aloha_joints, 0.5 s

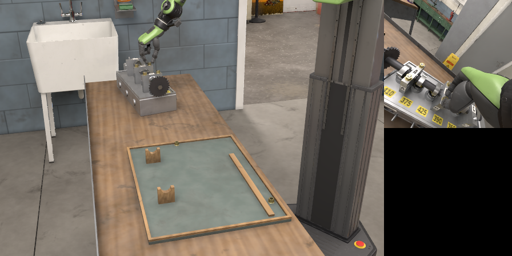R joints -59 97 80 -7 118, 369 -622 1021, -1 -3 -100, 89 -45 0, 2, tips 17 36 124, 16 61 125, 7 45 70, -11 42 62. Torso joints 907. Base. Camera 1548 728 1562, -66 -62 -43, -68 73 -1
[-1.022, 1.690, 1.396, -0.121, 2.061, 0.02, 0.017, 0.036, 0.124, 0.016, 0.061, 0.125, 0.007, 0.045, 0.070, -0.011, 0.042, 0.062, 0.907, 0.000, 0.000, 0.000]

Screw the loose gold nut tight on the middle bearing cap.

[-1.023, 1.688, 1.396, -0.121, 2.060, 0.00, 0.004, 0.039, 0.124, 0.027, 0.056, 0.125, 0.007, 0.045, 0.069, -0.011, 0.042, 0.062, 0.907, 0.000, 0.000, 0.000]
